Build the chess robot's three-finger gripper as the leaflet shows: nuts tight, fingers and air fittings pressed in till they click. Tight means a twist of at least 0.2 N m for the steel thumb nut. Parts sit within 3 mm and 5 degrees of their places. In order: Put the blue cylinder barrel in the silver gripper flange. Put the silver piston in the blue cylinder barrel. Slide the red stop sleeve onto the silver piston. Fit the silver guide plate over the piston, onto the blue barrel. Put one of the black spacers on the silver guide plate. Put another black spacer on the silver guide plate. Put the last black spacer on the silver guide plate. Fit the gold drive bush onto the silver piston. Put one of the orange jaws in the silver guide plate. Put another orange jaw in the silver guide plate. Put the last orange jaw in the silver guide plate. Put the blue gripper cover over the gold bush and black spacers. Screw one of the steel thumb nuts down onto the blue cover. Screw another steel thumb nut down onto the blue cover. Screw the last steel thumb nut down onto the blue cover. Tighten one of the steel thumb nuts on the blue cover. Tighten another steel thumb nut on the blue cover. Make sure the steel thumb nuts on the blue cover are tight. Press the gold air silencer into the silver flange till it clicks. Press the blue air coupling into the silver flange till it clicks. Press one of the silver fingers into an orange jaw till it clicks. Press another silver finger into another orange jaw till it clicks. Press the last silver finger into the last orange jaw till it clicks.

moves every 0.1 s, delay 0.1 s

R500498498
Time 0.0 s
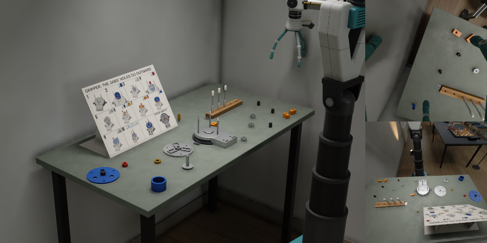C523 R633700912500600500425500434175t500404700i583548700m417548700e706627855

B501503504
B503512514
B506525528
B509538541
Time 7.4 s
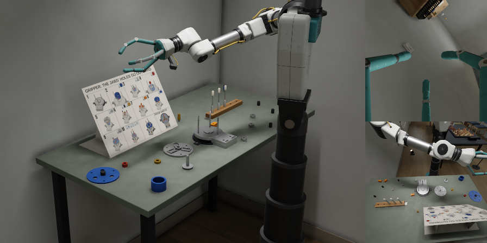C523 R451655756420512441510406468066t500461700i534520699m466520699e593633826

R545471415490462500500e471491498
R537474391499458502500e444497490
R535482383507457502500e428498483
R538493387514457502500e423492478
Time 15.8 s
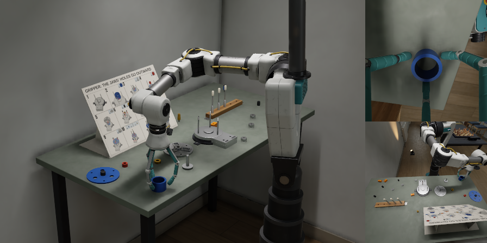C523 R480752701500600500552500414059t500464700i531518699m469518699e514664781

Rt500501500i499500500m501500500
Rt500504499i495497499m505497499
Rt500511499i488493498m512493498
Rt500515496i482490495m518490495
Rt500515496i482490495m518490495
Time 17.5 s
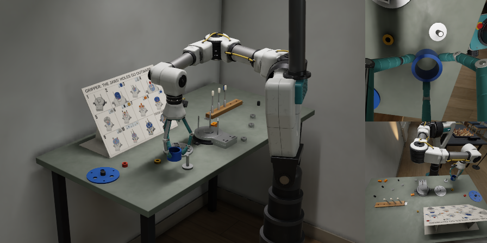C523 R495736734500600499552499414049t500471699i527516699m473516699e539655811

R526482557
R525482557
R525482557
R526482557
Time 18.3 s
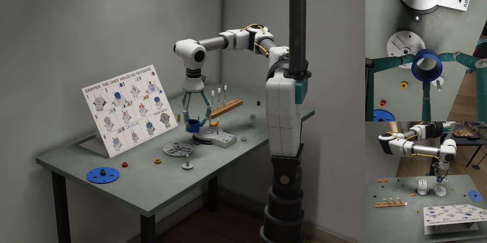C523 R513725774500600499552499414049t500471699i527516699m473516699e581652831

R526484557
R526489558
R525501555t500512498i481490495
R523518550
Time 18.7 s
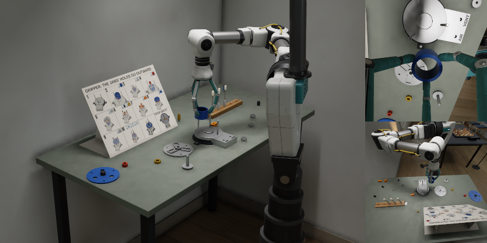C523 R522719794500600499552499414049t500471699i527516699m473516699e602653832

R518535538
R512547524
R506548512
R503541504
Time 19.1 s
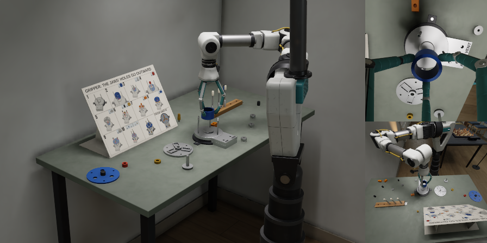C523 R529729809500600499552499414049t500470699i527516699m473516699e614656831

R501528500
R501514499
hold
hold
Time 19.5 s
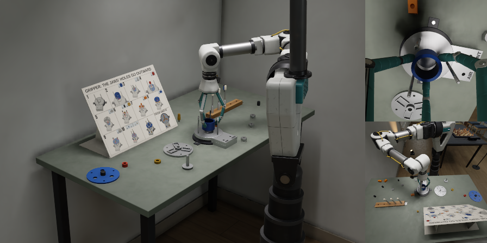C523 R529741810501600499552499414049t500470699i527516699m473516699e615658831

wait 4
R500498498
hold
hold
hold
R502499498
R502501498
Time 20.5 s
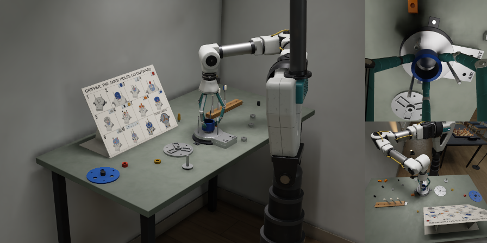C523 R529741810500600500552500414049t500470699i527516699m473516699e615658831

R502503498
R501505498
R501505499
R500505499
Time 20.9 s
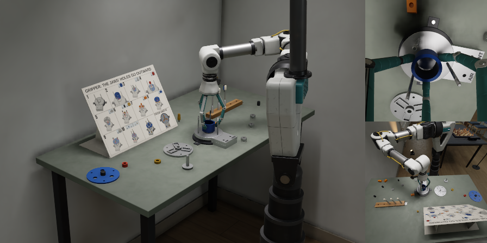C523 R529743810500600500552500414049t500470699i527516699m473516699e615658831

R500505499i482490495m519491495
R500504498
hold
hold
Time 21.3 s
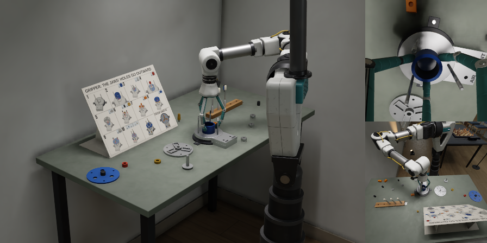C523 R529745810500600500552500414049t500470699i527516699m473517699e614659831

R500498499
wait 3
R501499499t500510498i484491496m515491496
Rt500504499i493496499m506496499
Rt500499500i501500500m499500500
Rt500499500i501501500m499501500
Rt500498500i501501500m499501500
Rt500498500i502501500m499501500
Rt500495500i504502500m497502500
Rt500494500i504502500m495502500
Rm497501500
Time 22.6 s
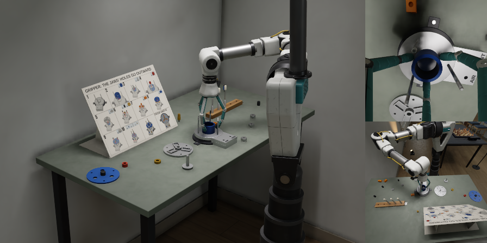C523 R529745810500600500552500414057t500466699i531518699m470519699e615659831

Ri501500500
R500498498
R500491498
R500480498
R500464496
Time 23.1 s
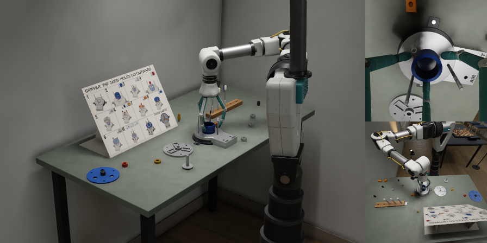C523 R529744810500600500552500414064t500462699i533519699m467520699e615658831

R499451493
R495450479
R489458463
R484476448
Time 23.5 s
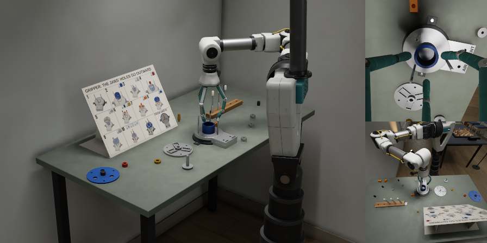C523 R529730808500600500552500414064t500462699i533519699m467520699e614657831

R481493440
R481506435e450497501
R481511434e444497497
R480512434
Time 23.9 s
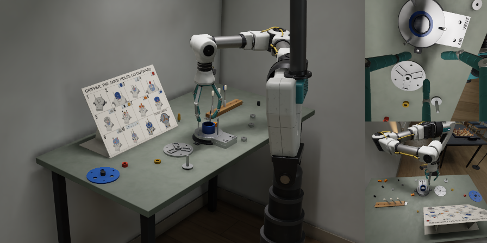C523 R522726789500600500552500414064t500462699i533519699m467520699e599656832

R481512434
R481513434
R481513435
R481513436e437504477
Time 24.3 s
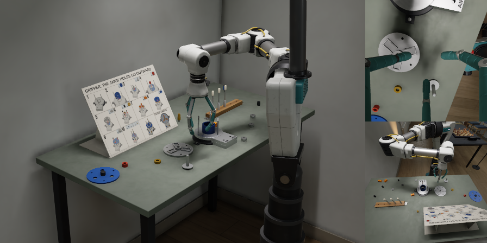C523 R515730767501600500552500414064t500462699i533519699m467520699e577656830

R482514438
R485515447
R489515459
R494511475
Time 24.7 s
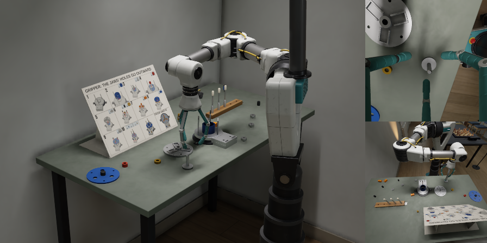C523 R508736747501600500552500414064t500462699i533519699m467520699e554657821

R498506488
hold
hold
hold
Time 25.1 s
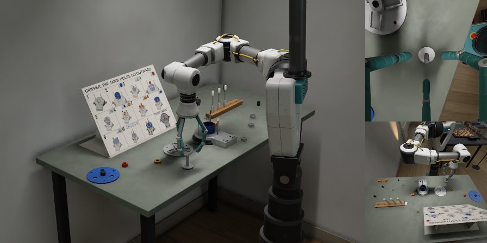C523 R506739740500600500552500414064t500462699i533519699m467520699e548659818

hold
hold
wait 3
R501507499t500504500i496498500m503497500
R501515499t500510500i491495500m508495500
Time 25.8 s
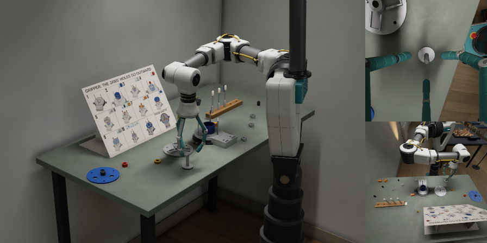C523 R506739741500600500552500414064t500462699i533519699m467520699e549659818

R501519499t500511500i490494500m510494500
R500517499t500511500i490494500m510494500
R500511499t500511500i490494500m510494500
Rt500502499i497498499m503498499
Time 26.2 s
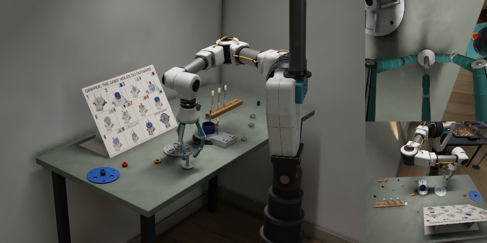C523 R506745741500600500552499414036t500476699i521512699m479512699e549662818

Rt500506498i491495497m508495497
Rt500503500i497498500m503498500
Rt500503500i497498500m503498500
Rt500505499i493496498m507496498
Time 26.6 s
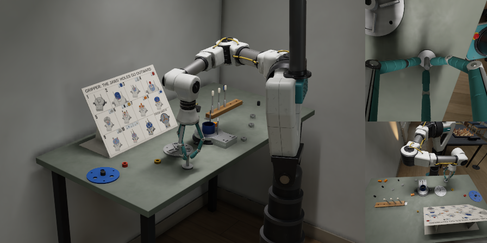C523 R506746741500600500552500414021t500482698i514508698m485508698e549663818

Rt500502501i498499501m502499501
Ri499499502m501500502
Rt500501502i504503502m495503502
Rt500504500
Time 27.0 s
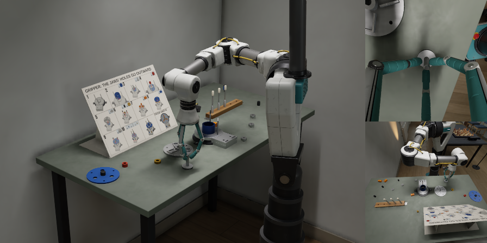C523 R506746741500600500552500414016t500485699i512507700m488507699e549663818

Rt500505500m497502500
Rt500505500
Rt500505500
Rt500505500
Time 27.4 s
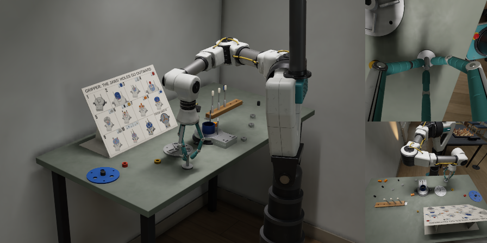C523 R506746741500600500552500414017t500491700i514509700m484509699e549663818

Rt500505500
Rt500502499i497498499m502499499
Rt500505497i491495497m509495497
Rt500509496i486491495m514492495
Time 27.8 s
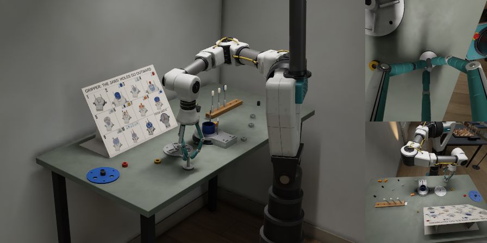C523 R506746741500600500552500414011t500495699i513508699m485508699e549663818

Rt500510496i486491495m514492495
Rt500508497m511494496
Ri489494496
Rt500496503i502501502m497502503
Rt500498503i500499502m499500503
Rt500499502i498499501m500500502
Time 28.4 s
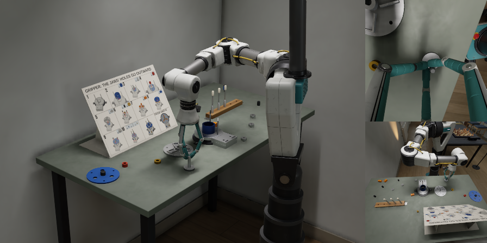C523 R506746741500600500552500414002t500498699i508505699m491505699e549663818

R501498500i496498500m504498500
R503492505i495497500m505497500
R505486514i495497500
R510480529i495497499m505497499e533487519
R514478542t500505498i492496497m507496497
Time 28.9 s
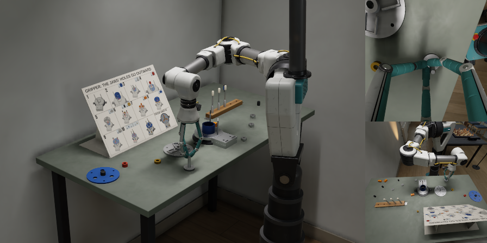C523 R507744743500600500552500414000t500496700i507503701m493504700e551662819

R517478552m506497497
R519479558
R520480560t500505498i493496497m506496498
R520481561m506496498
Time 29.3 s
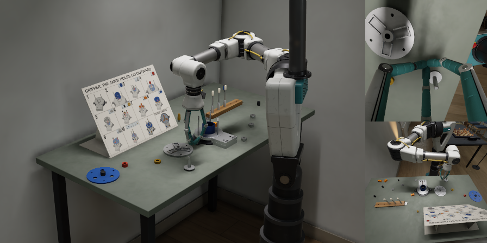C523 R512737759500600499552499414000t500497700i506503701m494504700e569658827

R520481561t500505498
R520481561m506497497
R520482561i493497497
R520483561
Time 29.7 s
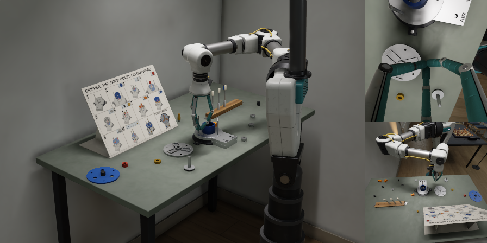C523 R519731781500600499552499414000t500497700i506503701m494504700e592656832

R519485560t500504498
R519489556
R515497545i494497497
R511504532m505497498
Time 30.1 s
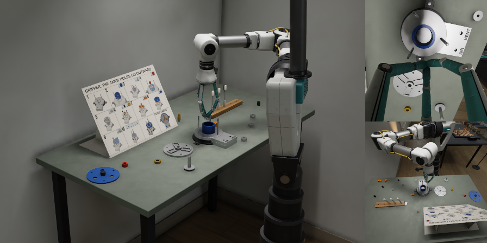C523 R526726801500600499552499414000t500497699i506504700m494504700e610656832

R506506518
hold
hold
hold
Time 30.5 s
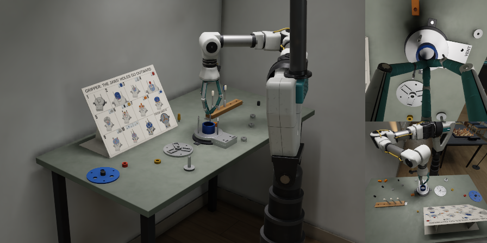C523 R529727810500600499552499414000t500497699i506504700m494504700e615657831

hold
R498495489t500502499i496498498m504498498
R495492477t500495499i502501499m498501499
R490493461t500487500i508505500m492505500
R487498449t500486500i510506500m491506500e468496503
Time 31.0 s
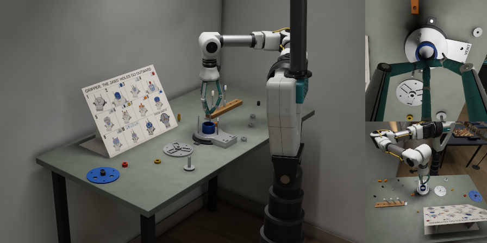C523 R529727808500600500552500414000t500496699i507504699m494504699e614657831

R485504440i507505501m493504501e459494502
R484507437t500497500i503502500e455496501
R484509436e449499498
R484510436i500499500
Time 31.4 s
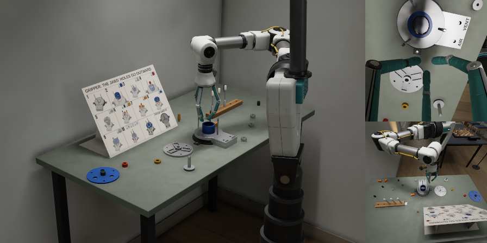C523 R523727790500600500552500414023t500482699i515510700m485510700e600655832

R483510435
R483509436t500501501i499499500m501499500
R484509435e438502484
R484510436t500501500
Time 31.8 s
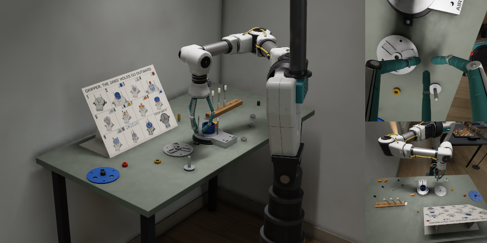C523 R517731768501600500552500414023t500482699i515509700m485509700e579656830

R485511438
R486512442
R489513451
R492512463
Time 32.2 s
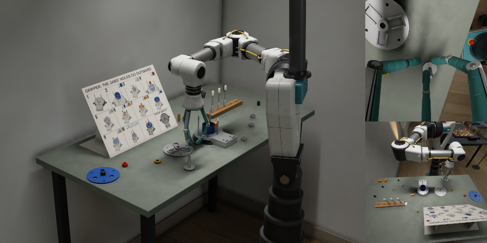C523 R511735747501600500552500414021t500483699i515509700m486509700e556657822

R495508478
R498504490
hold
hold
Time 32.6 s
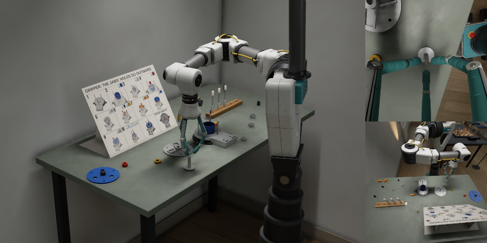C523 R508739738500600500552500414021t500483699i515509700m486509700e547659817

hold
R501507499
R501514499
R501519499e501507500
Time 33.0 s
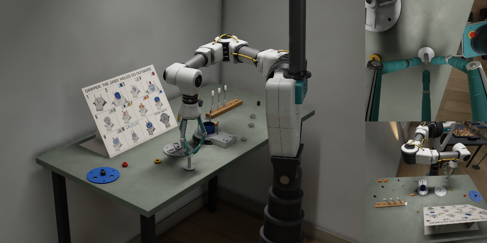C523 R508739738500600500552500414021t500483699i515509700m486509700e547660817

R500517499
R500511498
hold
hold
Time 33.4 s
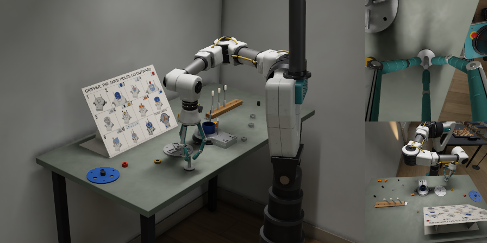C523 R508745738500600500552500414021t500483699i515509700m486509700e546662817

R501499499
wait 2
Rt500505500i495497500m505497500
hold
Rt500505500i495497500m505497500
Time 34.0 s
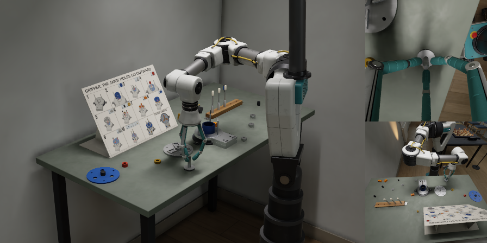C523 R508746738500600500552500414015t500486699i512507700m488507700e547662817

Rt500505500i495497500m505497500
Rt500505500i495497500m501499500
Rt500502499i497498498m504498498
Rt500505498i492495496m509494496
hold
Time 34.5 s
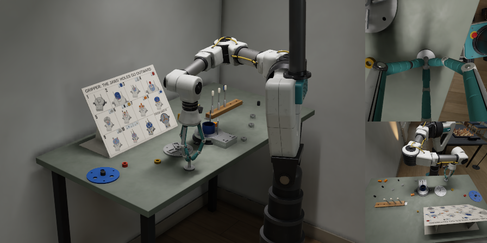C523 R508746738500600500552500414009t500489700i509505700m491506700e547662817

Rt500505498m508495497
hold
hold
hold
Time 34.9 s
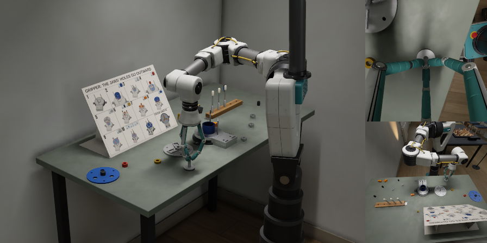C523 R508746738500600500552500414008t500489699i509505700m491505700e547662817

R501498500
R502491505
R505484514
R509479530
R514478544
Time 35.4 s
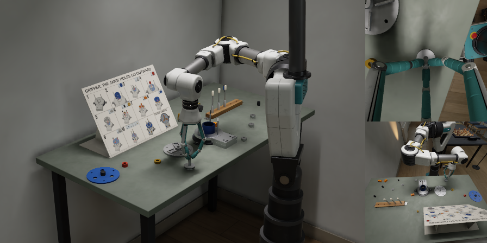C523 R509744740500600500552500414008t500489699i509505700m491505700e549661818

R516479556
R518480561t500507497i491495496m509495496
R519480563i490495496m510494496e570491522
R519480563t500508498i489494496e571491518
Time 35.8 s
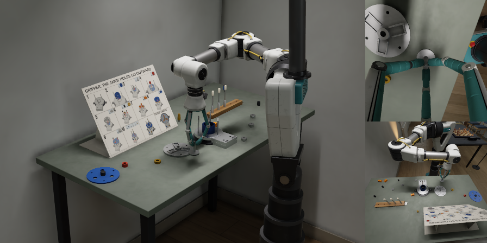C523 R514737757500600499552499414008t500489699i509505699m491505700e568658827

R519480563501500500500
R519481563
R519481563
R518482563
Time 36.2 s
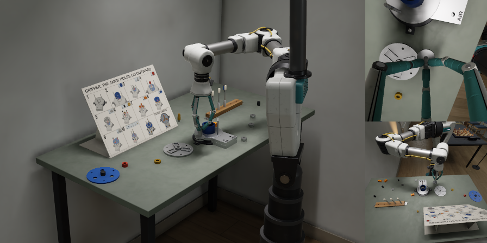C523 R520730779500600499552500414007t500490699i509505699m491505700e592655832

R518484562
R517488558
R514496547
R510505533
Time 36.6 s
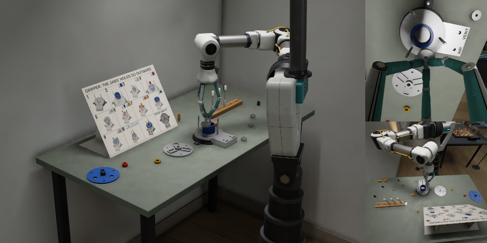C523 R527725801500600499552500414007t500490699i509505699m491505700e610656832

R506507517
hold
R501500501
hold
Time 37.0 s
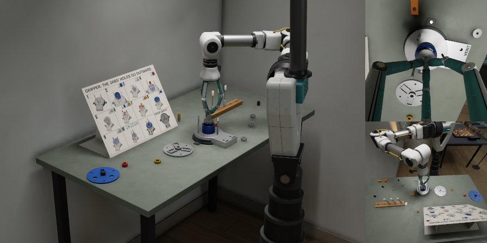C523 R530727810500600500552500414007t500490699i509505699m491505700e616656831

hold
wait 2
R500499497
R500501497
R500503498
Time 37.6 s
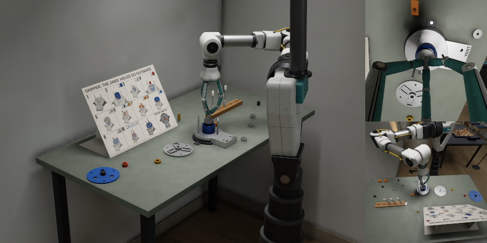C523 R529727810500600500552500414007t500490699i509505699m491505700e616656831

R501505499
R501506499
R501506498
R501506498
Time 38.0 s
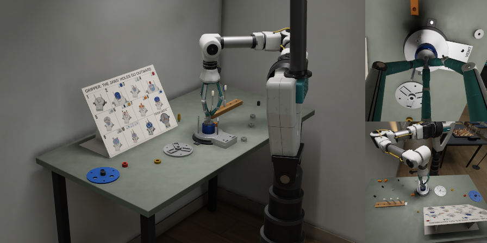C523 R529730810500600500552500414007t500490699i509505699m491505700e616657831

R501505498
R501505499
R500505499
R500506499
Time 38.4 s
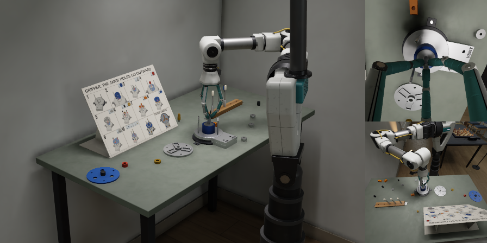C523 R530732809500600500552500414007t500490699i509505699m491505700e616657831

R500506499
R501506499
R501505499
R501505498
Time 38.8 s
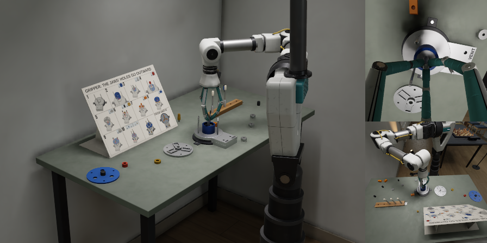C523 R529734810500600500552500414007t500490699i509505699m491505700e616657831

R500505498
R500506498
R500504499
R501502499
